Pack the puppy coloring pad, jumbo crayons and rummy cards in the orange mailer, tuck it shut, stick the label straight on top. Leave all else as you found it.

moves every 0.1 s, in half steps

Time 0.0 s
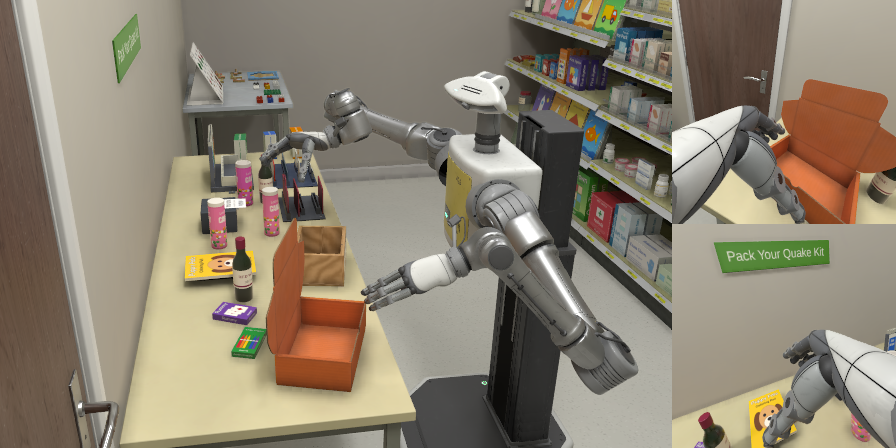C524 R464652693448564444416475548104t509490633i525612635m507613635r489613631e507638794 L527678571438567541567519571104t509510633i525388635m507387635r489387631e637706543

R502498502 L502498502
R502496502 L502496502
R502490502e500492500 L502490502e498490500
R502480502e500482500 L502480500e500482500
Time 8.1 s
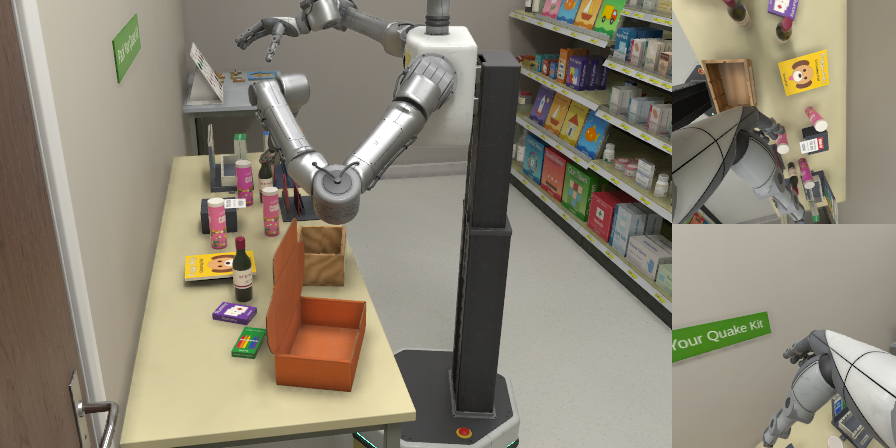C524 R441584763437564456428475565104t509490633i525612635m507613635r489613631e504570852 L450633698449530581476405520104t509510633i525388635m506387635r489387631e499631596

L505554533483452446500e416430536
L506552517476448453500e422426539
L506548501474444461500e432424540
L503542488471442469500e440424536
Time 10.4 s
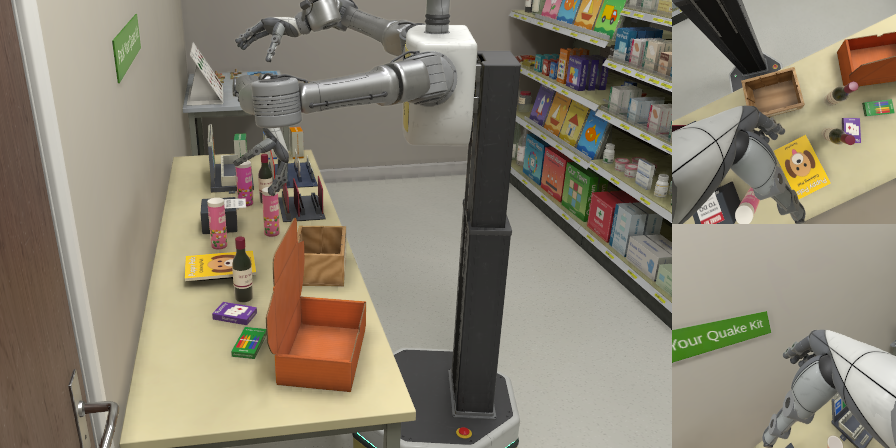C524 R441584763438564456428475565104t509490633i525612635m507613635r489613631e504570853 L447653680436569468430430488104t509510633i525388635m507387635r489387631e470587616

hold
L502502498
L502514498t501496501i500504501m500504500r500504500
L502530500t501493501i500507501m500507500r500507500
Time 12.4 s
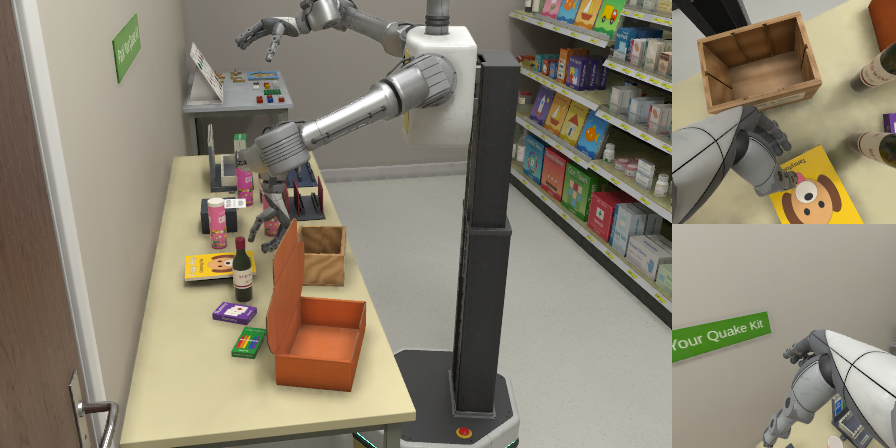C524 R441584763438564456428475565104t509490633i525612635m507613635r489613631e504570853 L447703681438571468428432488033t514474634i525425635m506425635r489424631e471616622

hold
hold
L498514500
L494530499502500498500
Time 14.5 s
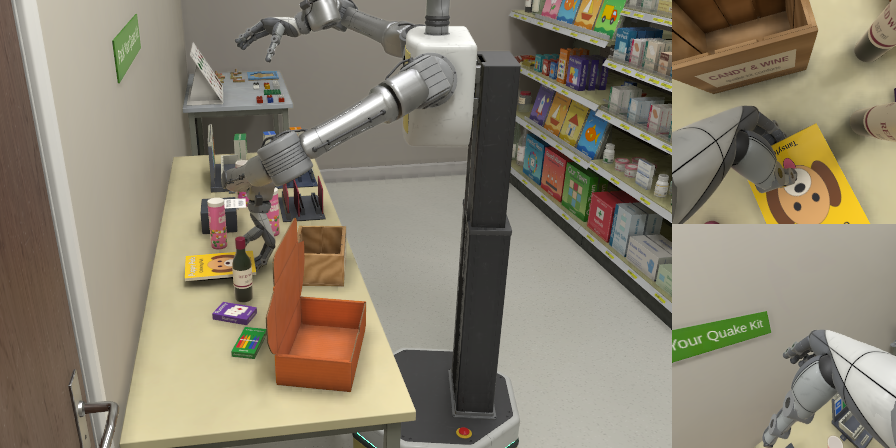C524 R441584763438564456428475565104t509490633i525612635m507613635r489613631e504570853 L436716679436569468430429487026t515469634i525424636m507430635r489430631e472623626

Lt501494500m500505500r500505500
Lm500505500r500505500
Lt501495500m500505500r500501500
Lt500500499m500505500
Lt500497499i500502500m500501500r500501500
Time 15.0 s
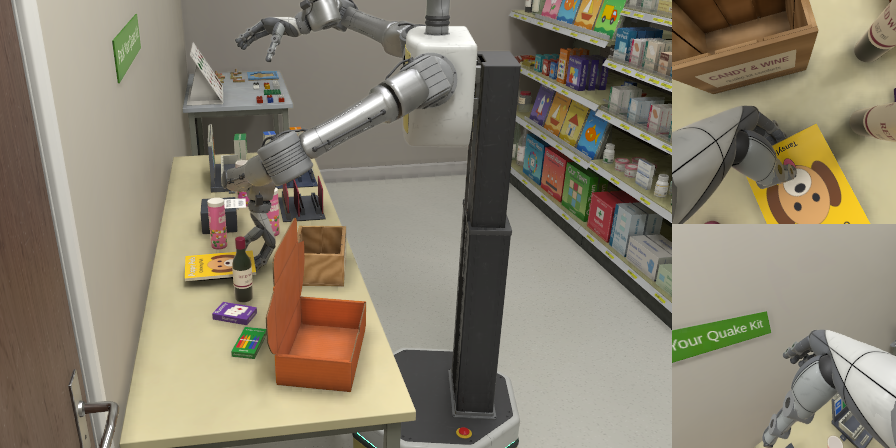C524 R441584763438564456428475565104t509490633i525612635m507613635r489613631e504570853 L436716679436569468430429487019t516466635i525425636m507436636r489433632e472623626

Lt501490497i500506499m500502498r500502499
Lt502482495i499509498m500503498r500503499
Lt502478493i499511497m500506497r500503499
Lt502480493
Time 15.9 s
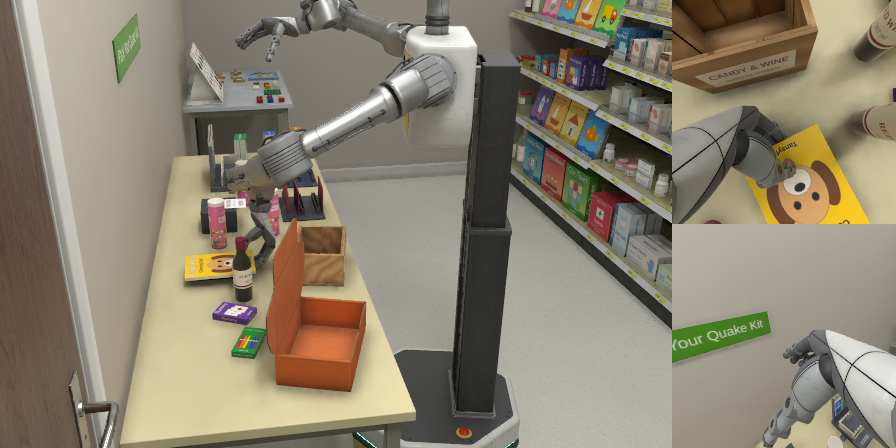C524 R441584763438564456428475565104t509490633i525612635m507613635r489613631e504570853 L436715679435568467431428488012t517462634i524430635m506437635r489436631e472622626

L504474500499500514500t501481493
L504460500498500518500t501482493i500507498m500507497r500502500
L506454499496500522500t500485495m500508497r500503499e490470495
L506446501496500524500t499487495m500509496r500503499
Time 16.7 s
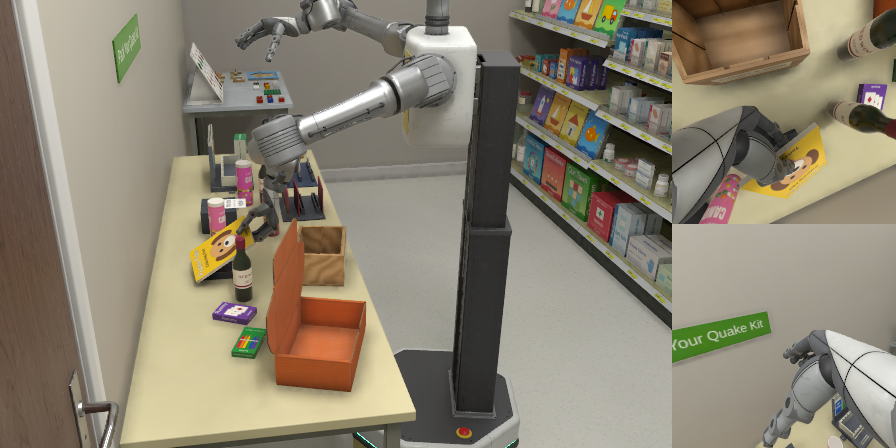C524 R441584763438564456428475565104t509490633i525612635m507613635r489613631e504570853 L436692679416540465460409492005t517458633i525435633m506438634r489439630e470612623

L502424496494500525500t499486495
L497416486497506506500t499485495
L489406469499512486500t498485494i500503499e509418451
L485404448502518476500t498485494e527404424
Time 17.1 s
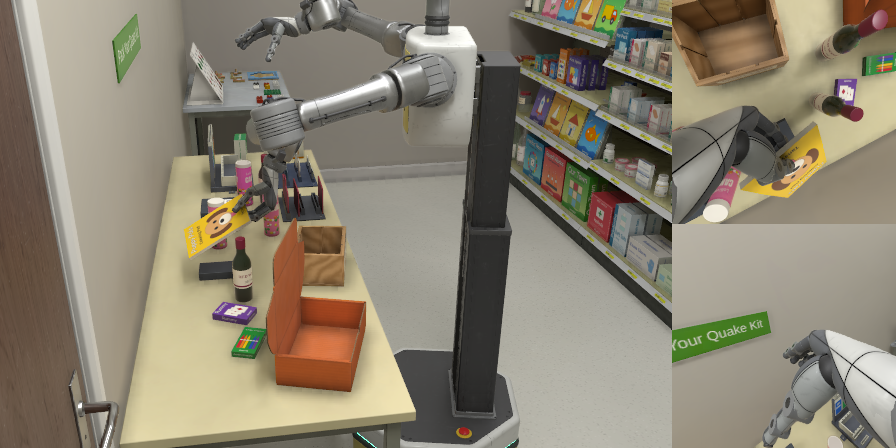C524 R441584763438564456428475565104t509490633i525612635m507613635r489613631e504570853 L434674675414540469459409496005t517457633i524434634m507438634r489439630e470600618

L484406436507524473500t498486494e547404414
L489412429508528475500t498486494
L493416425510530479500t498486494
L499424424512532483500t497486494
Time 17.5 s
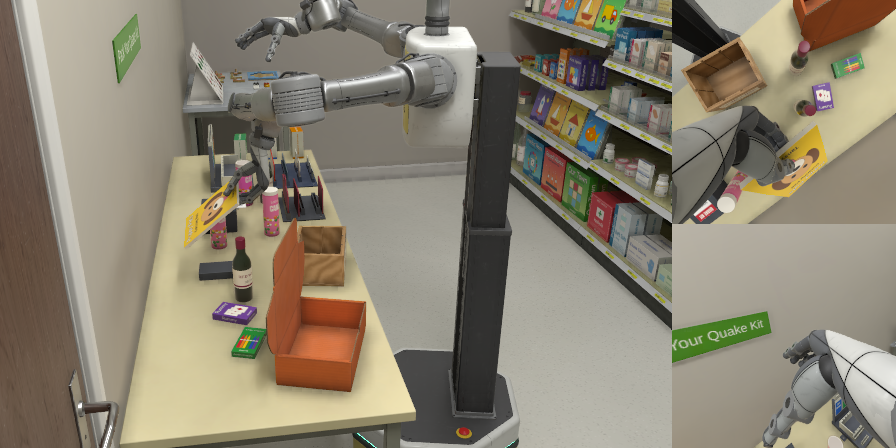C524 R441584763438564456428475565104t509490633i525612635m507613635r489613631e504570853 L432657661418556490444417500005t517457633i524434634m507438634r489439630e482582598

L505430426513534487500t497486494
L511438429515536491500t497486495m499508497
L515442431517536494500t497486495
L521448434518536496500t497486495
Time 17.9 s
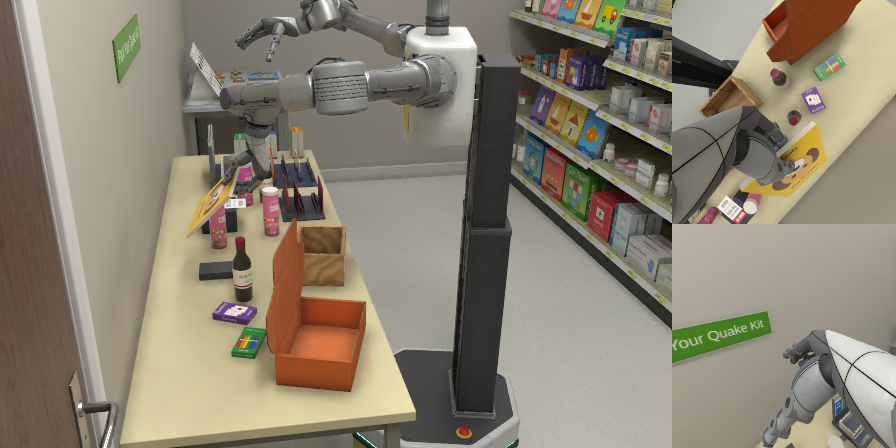C524 R441584762438564456428475565104t509490633i525612635m507613635r489613631e504570853 L435645648423562517439421507005t517457633i524434634m506439634r489439630e504572582

L524452436518536498500t497485494
L530456439518534500500t496485494i500503500m500508497
L532460441518534502500t496485494
L536464441518536504500t496485494
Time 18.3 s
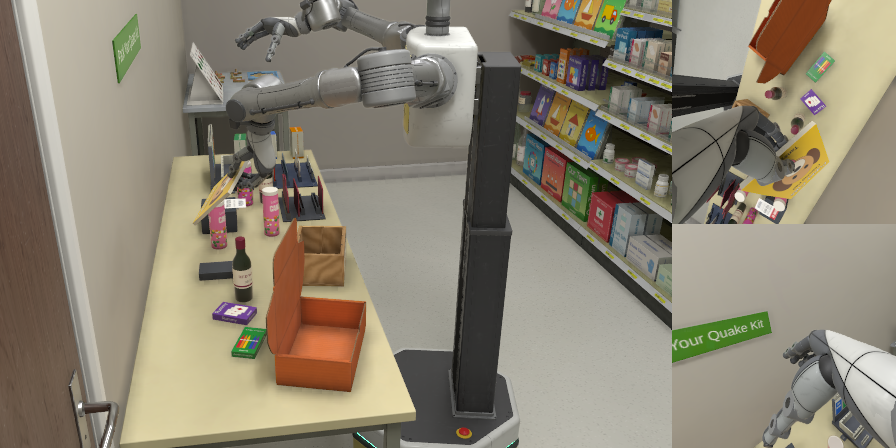C524 R441584762438564456428475565104t509490633i525612635m507613635r489613631e504570853 L441637636431558543440421511005t517457633i524434634m506439635r489439630e525566573

L538466441518536506500t496485494m500509497
L542468442519534508500t496484494
L544472442519534508500t496484494
L548474442519536508500t495484494
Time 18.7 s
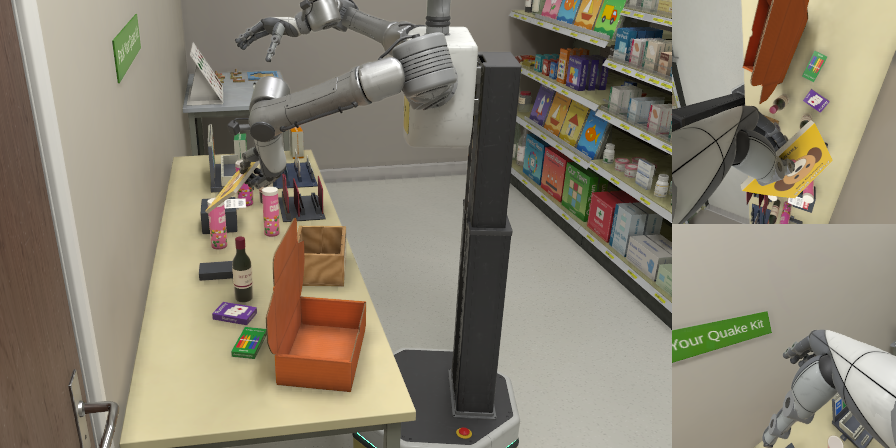C524 R441584762438564456428475565104t509490633i525612635m507613635r489613631e504570853 L450631624442548566447417515005t517457634i524434634m507439635r489439630e543560571

L548474442519536510500t495485494m499509496
L552478443519534510500t495485494
L554480441517534512500t495485494
L558482437517534512500t495485494
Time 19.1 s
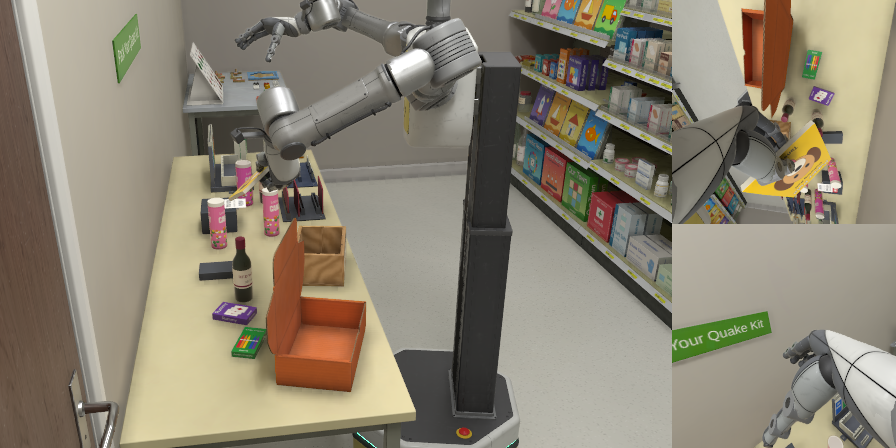C524 R441584762438564456428475565104t509490633i525612635m507613635r489613631e504570853 L461626612458535584456411515005t517457634i524434634m506439635r489439630e553555572

L561484436517534514500t495485494
L565488432517534514500t494485494
L569492428517534516500t494485494
L572496423514534517500t494485494
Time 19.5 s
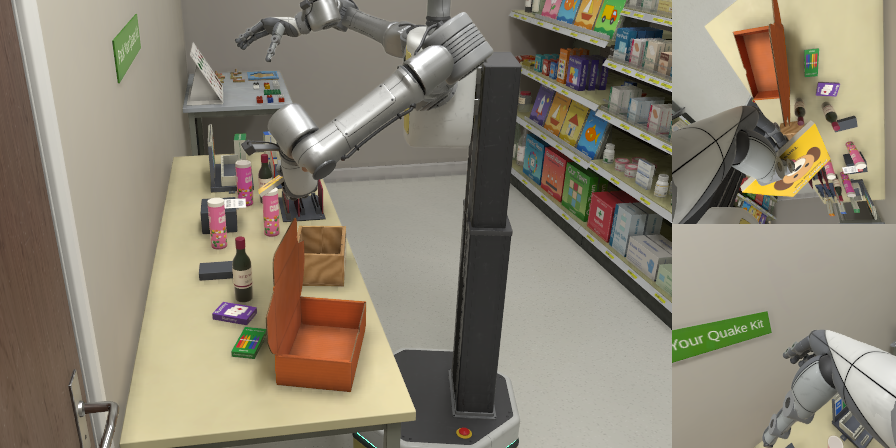C524 R441584762438564456428475565104t509490633i525612635m507613635r489613631e504570853 L475623597477521595469406513005t517457634i524434634m506439635r489439630e557552573

L574500421512532517500t494485494
L572506419508528519500t494485494
L570514418504524520500t493485494m500509495
L568524418500520520500t493485493
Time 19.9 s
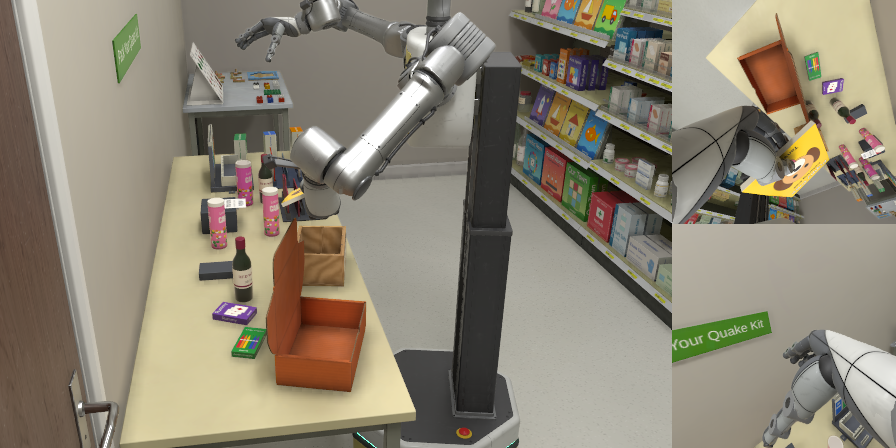C524 R441584762438564456428475565104t509490633i525612635m507613635r489613631e504570853 L490625579493514599485402513005t517457634i524434634m506439635r489439630e558553573

L564536420496516520500t493485494
L556556425492510519500t493485494m500509496
L544572436488506519500t493484494
L531590455487502515500t493484493
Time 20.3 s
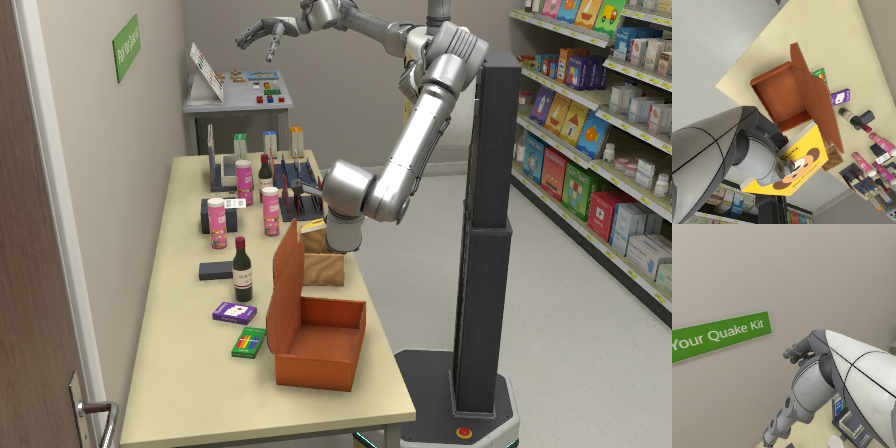C524 R441584762438564456428475565104t509490633i525612635m507613635r489613631e504570853 L501638563497519598499402519005t517458633i524435634m507439634r489439630e556556572

L515602473485500513500t493484493i500502499
L495608493485498509500t493484493
L479608508485498505500t493484494
L471602513486500503500t493484494
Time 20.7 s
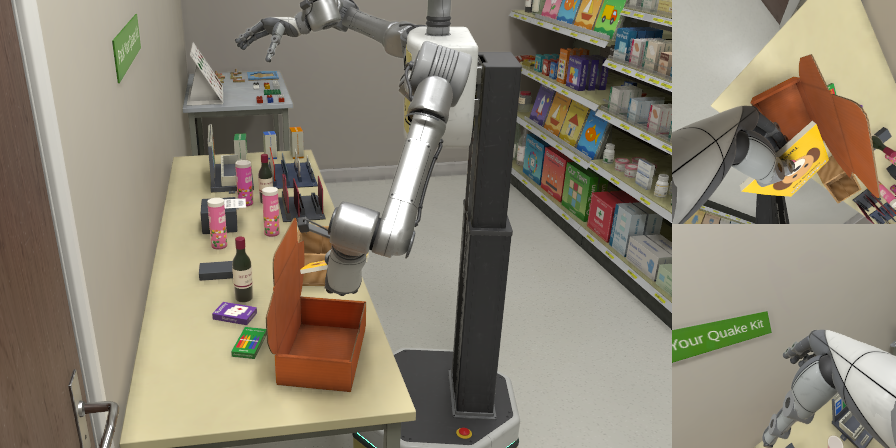C524 R441584762438564456428475565104t509490633i525612635m507613635r489613631e504570853 L499660561495528596505404528005t517458633i525434634m507439634r489439630e549563570

L473594513486500501500t493484494i500502500
L479572512488500501500t493484494e464534495
L487548511492498501500t493484494
L491522507t493484494
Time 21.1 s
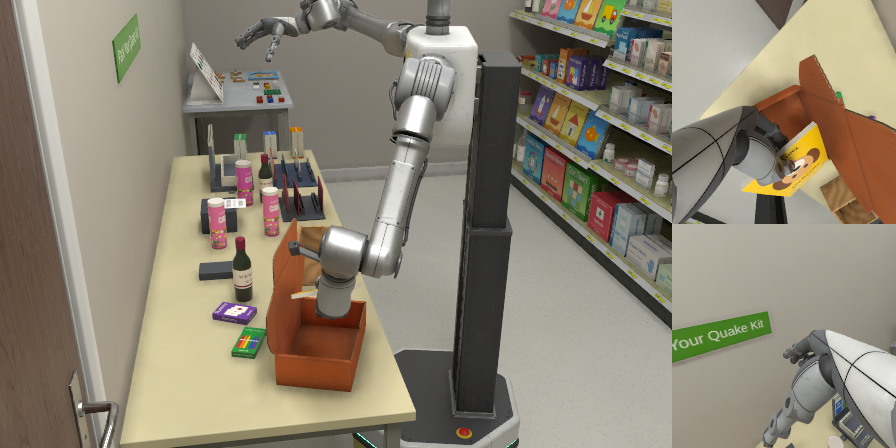C524 R441584762438564456428475565104t509490633i525612635m507613635r489613631e504570853 L494674563494534594506406534005t517458633i525434634m507439634r489439630e542570568

Lt493484494
L502498504498500500500t493484494
Lt493484494
Lt493484494
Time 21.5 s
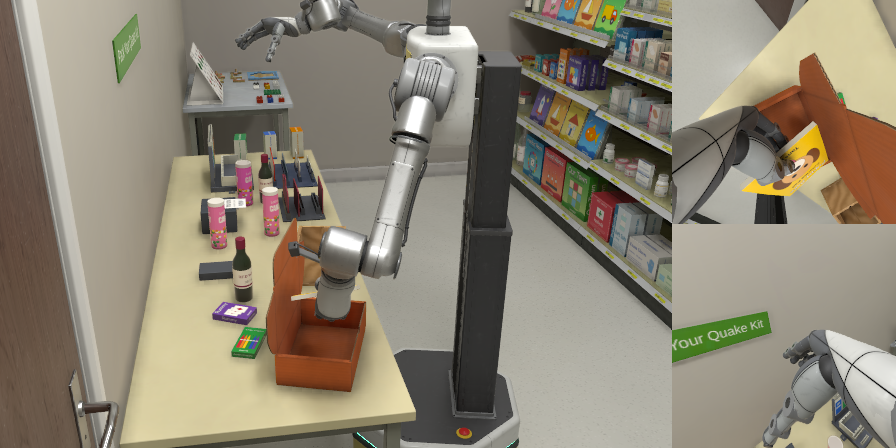C524 R441584762438564456428475565104t509490633i525612635m507613635r489613631e504570853 L494675563494535594506407535005t517458634i525434634m507439635r489439630e542570568

Lt493484494
Lt493484494
Lt493484494
L502496504t493484494
Lt493484493
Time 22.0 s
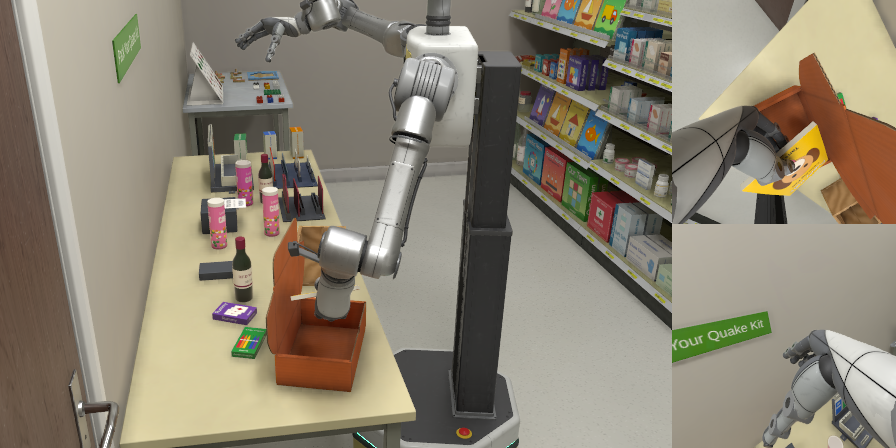C524 R441584762438564456428475565104t509490633i525612635m507613635r489613631e504570853 L494675563494535594506407535005t517458634i525434634m507439635r489439630e542570568

Lt493484493
L504496502t493484493
Lt493485494
Lt493485494
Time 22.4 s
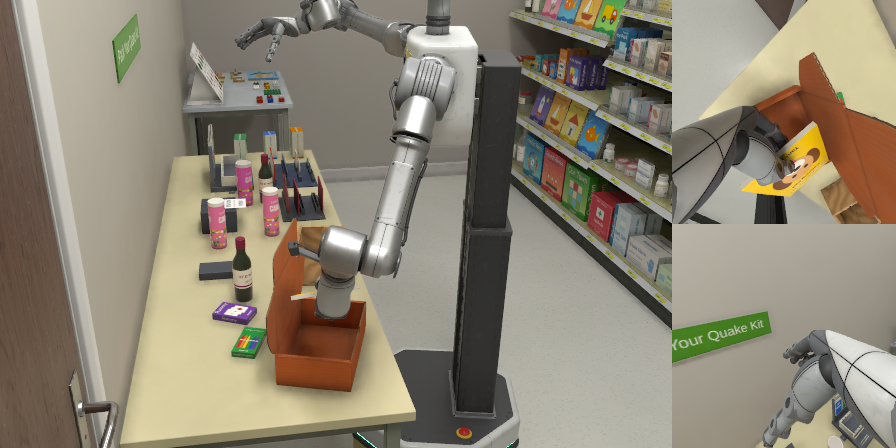C524 R441584762438564456428475565104t509490633i525612635m507613635r489613631e504570853 L494675563494535594506407535005t517458633i525434634m507439635r489439630e542570568

Lt493485494e502506498
Lt493485494
Lt493485494e508510497
Lt493485494
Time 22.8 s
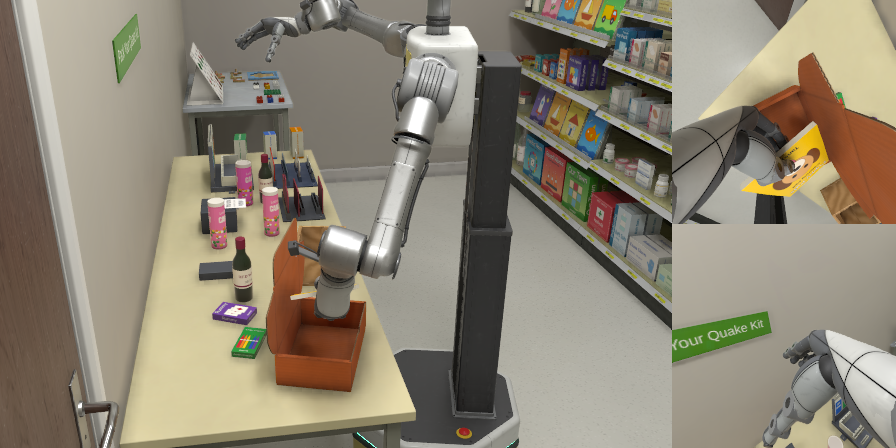C524 R441584762438564456428475565104t509490633i525612635m507613635r489613631e504570853 L494675563494535593505407535005t517458633i525434634m507439635r489439630e544571568

Lt493485494e511514495
Lt493485494
L504498502t493485494e513514495
Lt493484494e515514495
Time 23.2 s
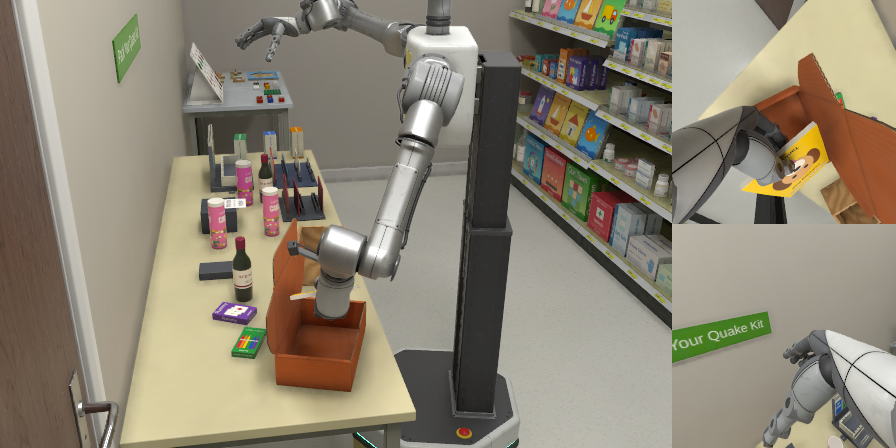C524 R441584762438564456428475565104t509490633i525612635m507613635r489613631e504570853 L494675563495535593505407535005t517458633i525434634m507439635r489439630e546572568

Lt493485494
Lt493484494e511516495
Lt493485494
L504498502502500500500t493484494e518520496
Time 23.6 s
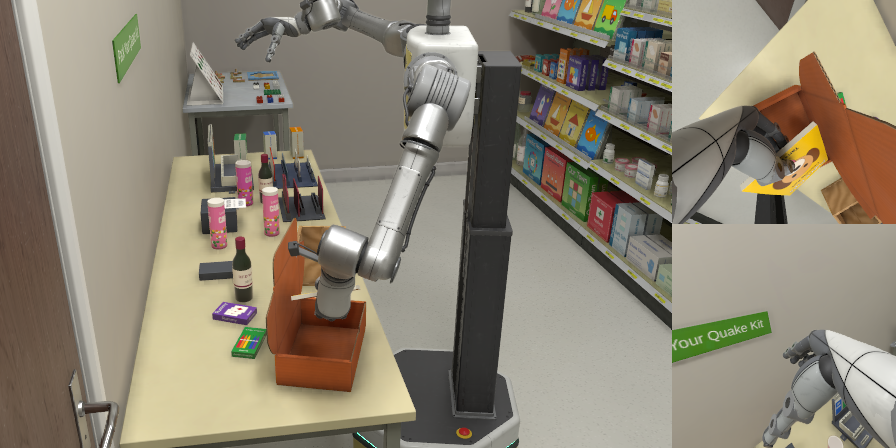C524 R441584762438564456428475565104t509490633i525612635m507613635r489613631e504570853 L494675563495535594505407535005t517458634i525434634m507439635r489439630e549574567

Lt493484494e522522496
Lt493485494e527528495
Lt493484493m499510495e525528494
Lt493484493e529532495
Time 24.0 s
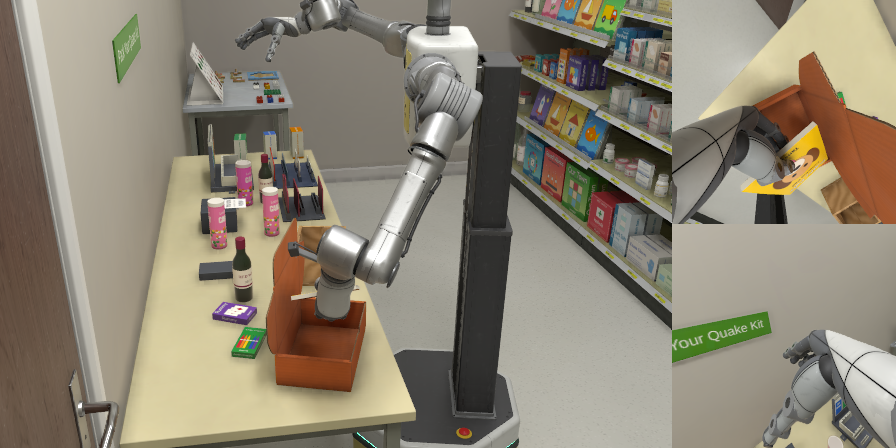C524 R441584762438564456428475565104t509490633i525612635m507613635r489613631e504570853 L494675563495535594505406535005t517458633i525434634m507439634r489439630e553578566

Lt493484494e531536495
Lt493485494e537546496
Lt493484494e541552496
Lt493484494e536556498
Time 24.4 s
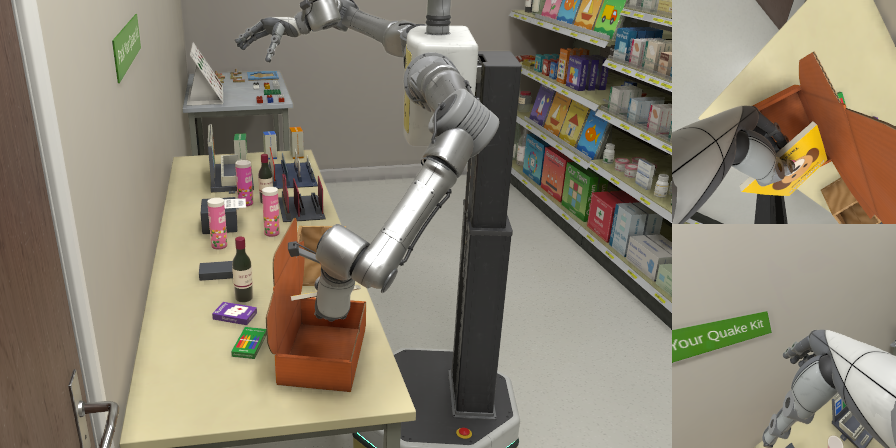C524 R441584762438564456428475565104t509490633i525612635m507613635r489613631e504570853 L494675563494535594505406535005t517458633i525434634m507439634r489439630e561586565

Lt493484494e534562501
Lt493484494e530566503
Lt493484494e527566507
Lt493484494e516556506
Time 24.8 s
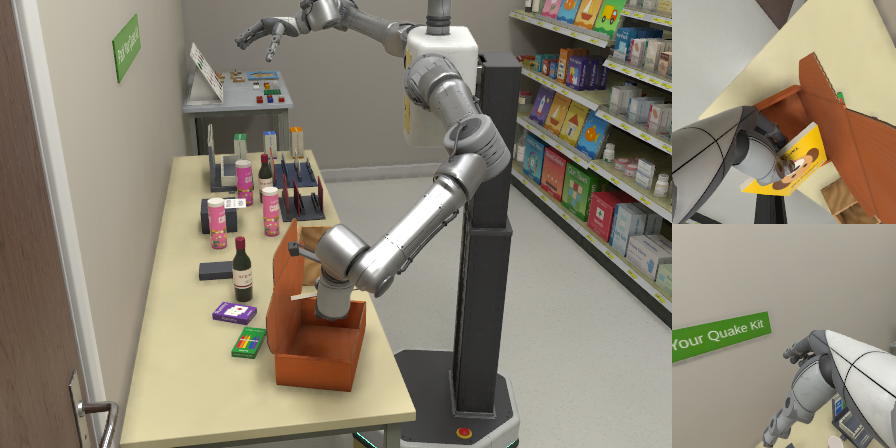C524 R441584762438564456428475565104t509490633i525612635m507613635r489613631e504570853 L494675563494535594505407535005t517458634i525434634m507439634r489439630e568598566

Lt493484494
Lt493484494
Lt493484494
Lt493484494
Lt493484493
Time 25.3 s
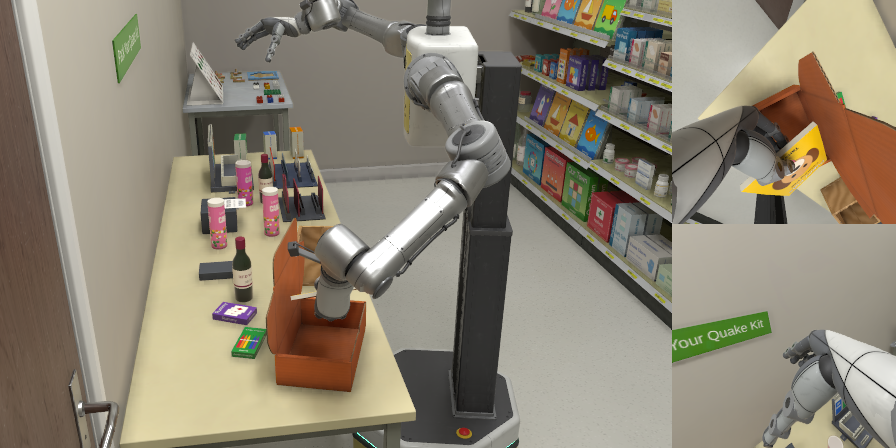C524 R441584762438564456428475565104t509490633i525612635m507613635r489613631e504570853 L494675563494534594506406535005t517458634i525434634m507439634r489439630e569601566

L502498504500504504500t493484493
L497500506497508510500t493484493
L495502510496514518500t493484494
L493504513494518524500t493484494
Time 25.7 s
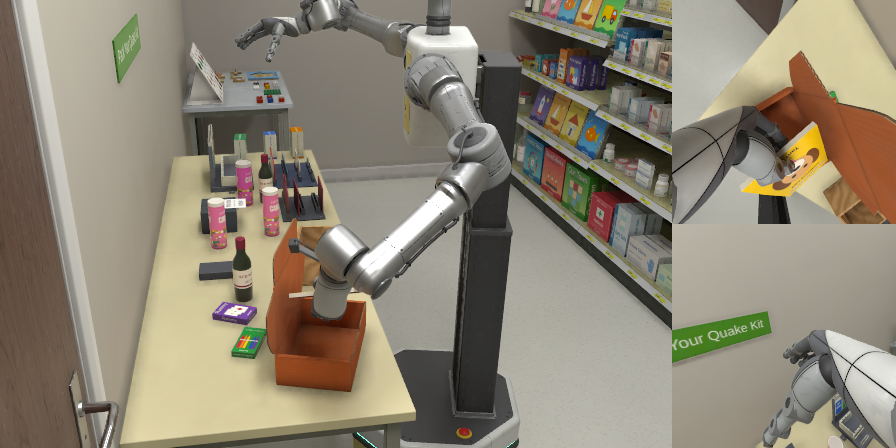C524 R441584762438564456428475565104t509490633i525612635m507613635r489613631e504570853 L493676564498536593516408536005t517458633i525434634m507439634r489439630e570602566

L492516515492518523500t493484494
L494532518490516519500t493484494
L496542518491510511500t493484494
L497544514491504505500t493484494
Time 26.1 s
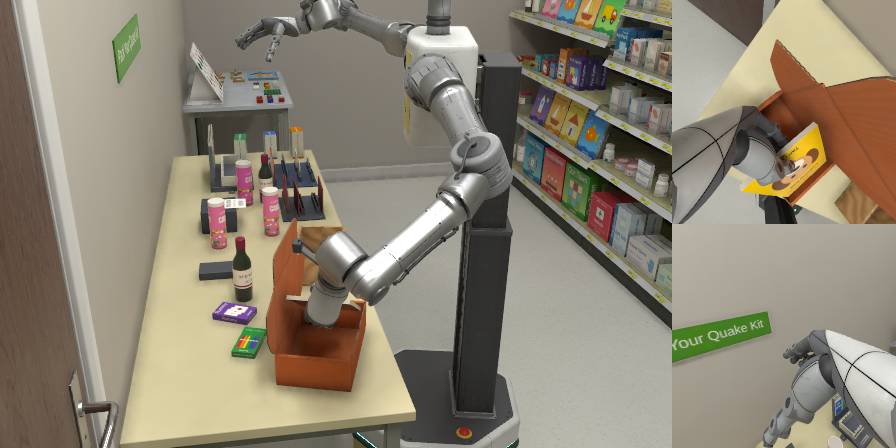C524 R441584762438564456428475565104t509490633i525612635m507613635r489613631e504570853 L492683567503542591530413540005t517458634i525434634m507439634r489439630e571607567

L499540512494500503500t493484494
L501534512496498502500t493484494
L503530512t493484494
L503528512496500500500t493484493
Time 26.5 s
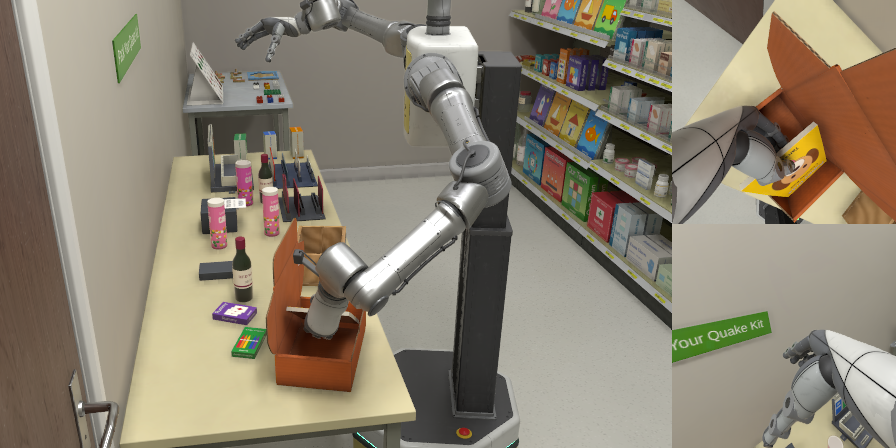C524 R441584762438564456428475565104t509490633i525612635m507613635r489613631e504570853 L491691569502545589531415542005t517458634i525434634m507439634r489439630e571612568

L501526510t493484493
L501522510496500502500t493484493
L503514508t493484494
L504504504t493484494
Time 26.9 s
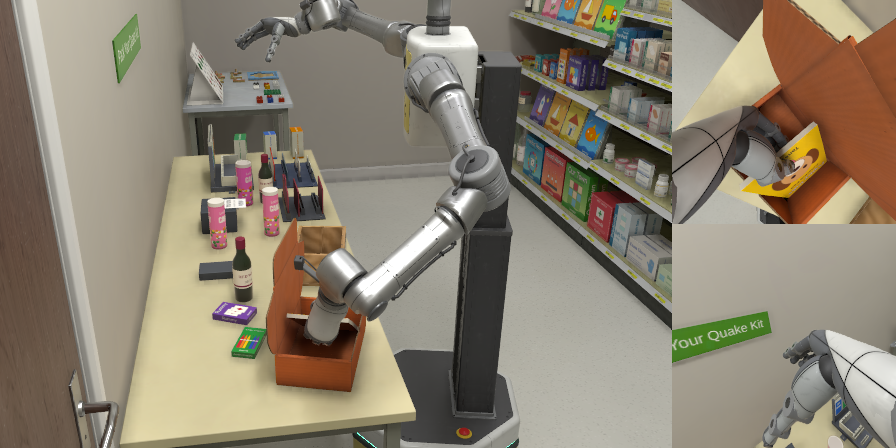C524 R441584762438564456428475565104t509490633i525612635m507613635r489613631e504570853 L491696571502547588532416544005t517458633i525434634m507439634r489439630e571614569

Lt493484494
Lt493484494
L502498502t495486494i500502499m500509496
L502500500496500500500t497494498i500501500m500504499
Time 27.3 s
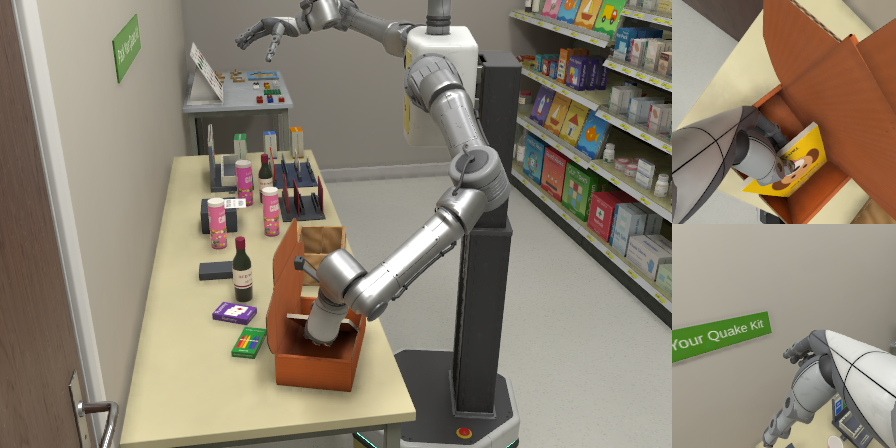C524 R441584762438564456428475565104t509490633i525612635m507613635r489613631e504570853 L491696571502547588531416544005t517458634i525434634m507439634r489439630e571615569

L502504496488500501500t500501500i500499500m499500500
L505504494482500502500m499499500r500499500
L504504498482498502500i500499500
L504504500482498502500t500501500i500499500m501499500r500498500
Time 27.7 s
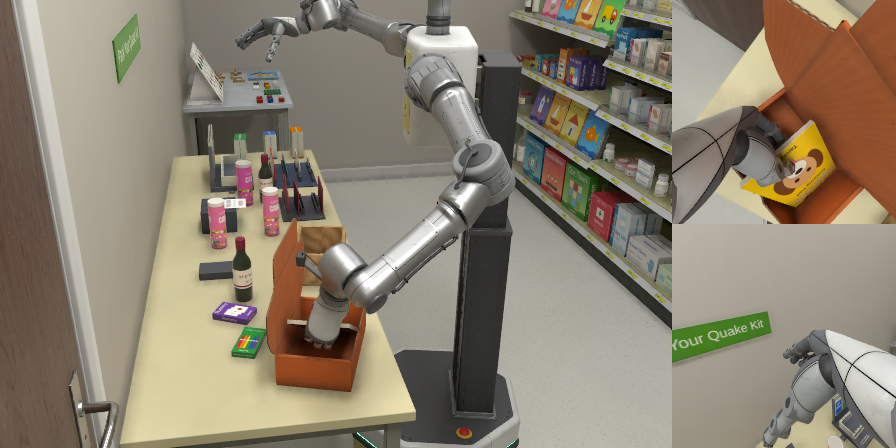C524 R441584762438564456428475565104t509490633i525612635m507613635r489613631e504570853 L491698570501557582532422554008t517459634i525433635m506437635r489438630e573611568

L502502500482500504500t500502500i500498500m501498500r500497500
L502504500482500502500t499507500i500494500m501493500r500493500
L502506500482498502500t498512500i500489500m500490499r500490501
L504506500482498502500t498514500i500485500m499484499r500489501
